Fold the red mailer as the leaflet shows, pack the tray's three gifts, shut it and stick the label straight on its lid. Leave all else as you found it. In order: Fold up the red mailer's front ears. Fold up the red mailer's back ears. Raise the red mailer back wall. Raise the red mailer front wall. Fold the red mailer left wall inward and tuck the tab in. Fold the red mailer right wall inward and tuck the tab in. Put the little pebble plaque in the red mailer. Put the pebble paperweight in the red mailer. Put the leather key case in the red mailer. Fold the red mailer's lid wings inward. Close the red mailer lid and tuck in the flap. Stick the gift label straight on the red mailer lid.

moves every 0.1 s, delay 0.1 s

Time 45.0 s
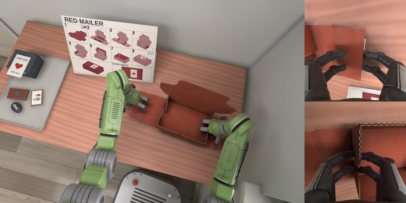C573 R569741289477597510410475534000t520493639i518509631m482509630r482493629e559690211 L486742321526596491410527534042t518529631i518471631m482471631r482529631e459688251

L507495497499500498500
R500504499499500499500 L506490497t500501501i500501500m500501500
R500504499497500496500 L509485496t500498500i500505498m500505498r500494498
R499504499496500493500 L513481494500500499500t500495499i500509497m500509497r500489497
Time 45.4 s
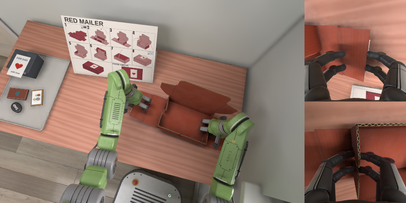C573 R569741290479597509409477534000t520493639i518509631m482508630r482493629e558690211 L489739320527596490410529533045t518532632i518471631m482471631r482532631e460688250

R498504500496500491500 L515477493499500498500t500494498m500509497r500489496
R498503499496499491500 L517474492499500497500t500498499i500502499m500502499r500495498
R498503499496499491500 L520472491499500497500t500497499i500503500m500503500r500495500
R498503500496500491500 L522473490i500501501m500501501
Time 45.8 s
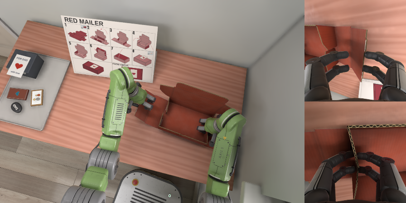C573 R569741290492600503407491535000t520493639i518509631m482508630r482492630e556689213 L495729317530595490411532533033t518528630i518478628m482478628r482526629e461687250

R498503500496500490500 L525475489500501502500t500499500i500500501m500500501r500496501
R499502500497499492500 L528478488501501504500i500498501m500498501r500499500
R499502499498499496500 L530480487501500505500t500501501r500500501
R500502499499500499500e499500502 L532484487502500507500t500503501i500492502m500492502r500505502e518488498
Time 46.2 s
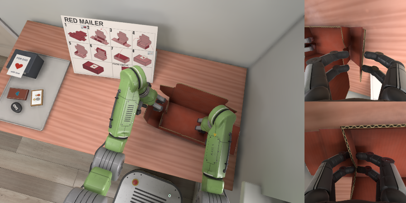C573 R569741290505600499406505534000t520493639i518508630m482508630r482492630e553688215 L506718313527596491410528534032t518526630i518478629m482478629r482524629e466685250

Re500502502 L533489487503500509500m500492501r500506501e520486496
L533495486503500509500i500494501r500506501e521489497
L534498486503500508500r500504500e521493498
L532503487503500506500r500501500e520497498
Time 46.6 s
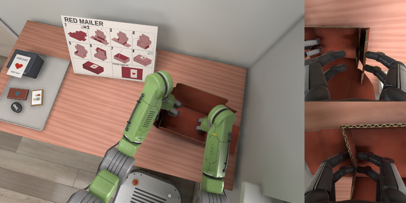C573 R569741290505600499406505534000t520493639i518508630m482508630r482492630e553689215 L520715308514599495407515534042t518529631i518471631m482471631r482531631e474680248

L530510488r500499500e516501496
L525517489r500498500e511505497
L520521492
L510514495t501499500
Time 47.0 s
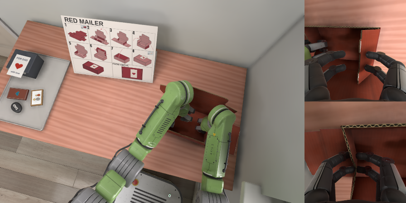C573 R569741290505600499406505534000t520493639i518508630m482508630r482492630e553689215 L532720304509600497407510535043t518530630i518471631m482470631r482530631e481680247

L497495500
L483480506r500499500
L471475510499500498500
L463478513498500496500
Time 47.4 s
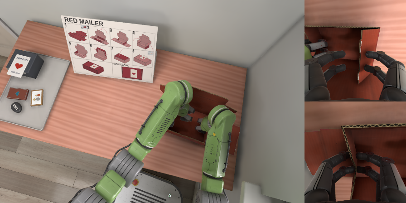C573 R569741290505600499406505534000t520493639i518508630m482508630r482492630e553690215 L529717305510599497407511535043t519529631i518471631m482470631r482530631e481680247

Re500499501 L457488516497500494500e476490505
L453497518497500493500e474493504
L452502518497500493500t499500500
L452504518497500492500
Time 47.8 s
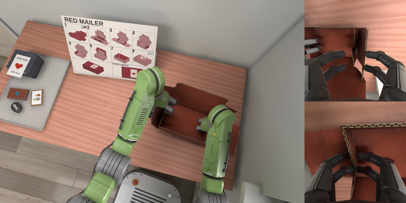C573 R569741290505600499406505534000t520493639i518508630m482508630r482492630e553689215 L511713311520598493408521534042t519529631i518471631m482470631r482529631e471677248

L453505517497500492500
L456507516497500493500
L460511515498500494500
L468514512499500496500
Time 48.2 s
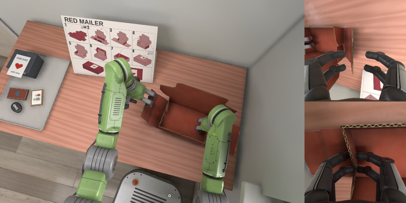C573 R569741290505600499406505534000t520493639i518508630m482508630r482492630e553689215 L492715319532594488412534533042t518529631i518471631m482470631r482529631e461677252

L478515507499500497500
L488510504
L495505501
hold
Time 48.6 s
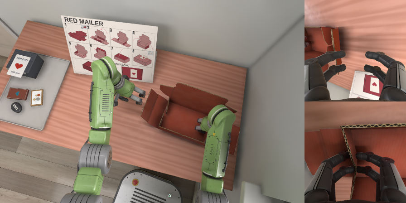C573 R569741290505600499406505534000t520493639i518508630m482508630r482492630e553689215 L483721322535593487413538533042t518529631i518471631m482470631r482529631e456678254

hold
hold
hold
L509507496
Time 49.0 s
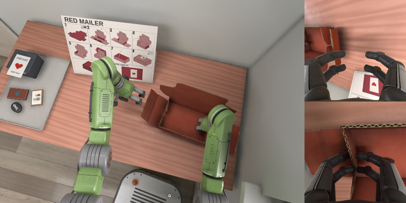C573 R569741290505600499406505534000t520493639i518508630m482508630r482492630e553689215 L483721322535593487413537532042t518529631i518471631m482470631r482529631e456678254

L520514493
L530511489
L536505486
L539503483
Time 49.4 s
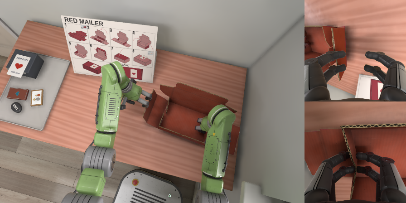C573 R569741290505600499406505534000t520493639i518508630m482508630r482492630e553689215 L492725319535593487413537533042t518529631i518471630m482471630r482529631e459681252

L540502483
L540502483
L537502485m500500501
L532505487
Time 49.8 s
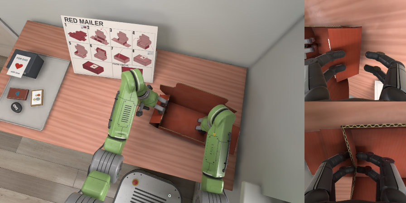C573 R569741290505600499406505534000t520493639i518508630m482508630r482492630e553689215 L510726312535593487413537532043t518529631i518470631m482470630r482529631e465683248

L528509488
L521513491
L515515494502500500500
L511513500508500502500
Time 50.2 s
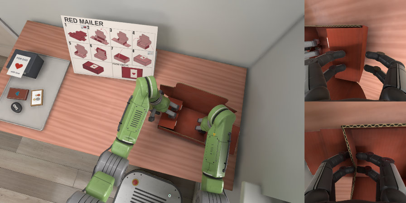C573 R569741290505600499406505534000t520493639i518508630m482508630r482492630e553689215 L521730308535593488413537533043t518529631i518470630m482470631r482529631e469685246

L509509505514499503500
L506505506518499503500i500499501
L504504504519498503500
L502504502519497503500
